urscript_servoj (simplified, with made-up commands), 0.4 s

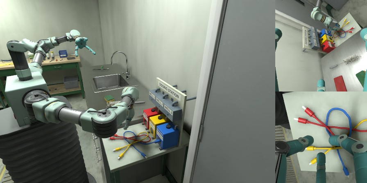R joints 88 63 -88 104 -110 103 -120, 445 -315 983, -10 23 -97, 60 -77 -24, 33, tips 0 -24 147, 21 12 147, -21 12 147. L joints 146 55 -127 86 -26 86 150, 446 196 1391, 2 -93 -38, -89 16 -43, 142, tips 0 82 147, 71 -41 147, -71 -41 147. Torso joints 398. Base. Camera 51 -1006 1580, 54 73 -42, 80 -60 -2
right: servoj([1.5299, 1.0958, -1.5398, 1.8101, -1.9196, 1.8016, -2.0858])
right: rq_move(196)
right: set_thumb([0.000, -0.024, 0.147])
right: set_index([0.021, 0.012, 0.147])
right: set_middle([-0.021, 0.012, 0.147])
left: servoj([2.5505, 0.9605, -2.2157, 1.5074, -0.4466, 1.4995, 2.6263])
left: rq_move(0)
left: set_thumb([0.000, 0.082, 0.147])
left: set_index([0.071, -0.041, 0.147])
left: set_middle([-0.071, -0.041, 0.147])
set_torso([0.398])
set_base([0.000, 0.000, 0.0000])

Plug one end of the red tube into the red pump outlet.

right: servoj([1.5151, 0.9397, -1.6493, 1.8202, -1.9732, 1.8065, -2.4558])
right: rq_move(195)
right: set_index([0.021, 0.013, 0.147])
